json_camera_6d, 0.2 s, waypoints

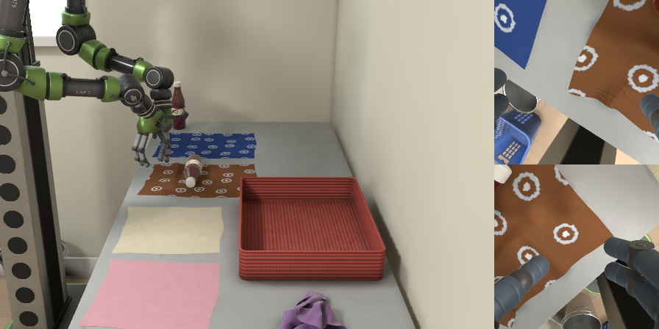R -288 -17 1884, 0 95 31, -66 24 -72, 45, tips 0 -32 145, 12 31 147, -12 31 147. L -285 -62 2073, -12 76 64, 32 64 -70, 111, tips 0 63 146, 12 -65 148, -12 -65 148. Base. Camera 1587, 0 -93 -37
{"right": {"position": [-0.288, -0.017, 1.884], "rotation": [0.755, 0.205, -0.623, -0.656, 0.236, -0.717], "gripper": 0.045, "thumb": [0.000, -0.032, 0.145], "index": [0.012, 0.031, 0.147], "middle": [-0.012, 0.031, 0.147]}, "left": {"position": [-0.285, -0.062, 2.073], "rotation": [0.938, -0.125, 0.322, 0.325, 0.636, -0.700], "gripper": 0.111, "thumb": [0.000, 0.063, 0.146], "index": [0.012, -0.065, 0.148], "middle": [-0.012, -0.065, 0.148]}, "base": [0.000, 0.000, 0.000]}

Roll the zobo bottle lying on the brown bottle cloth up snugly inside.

{"right": {"position": [-0.288, -0.014, 1.881], "rotation": [0.829, 0.122, -0.545, -0.559, 0.190, -0.807], "gripper": 0.046, "thumb": [0.000, -0.032, 0.145], "index": [0.012, 0.031, 0.147], "middle": [-0.012, 0.031, 0.147]}, "left": {"position": [-0.284, -0.063, 2.076], "rotation": [0.977, -0.071, 0.203, 0.198, 0.671, -0.715], "gripper": 0.094, "thumb": [0.000, 0.052, 0.146], "index": [0.012, -0.055, 0.146], "middle": [-0.012, -0.057, 0.147]}, "base": [0.000, 0.000, 0.000]}
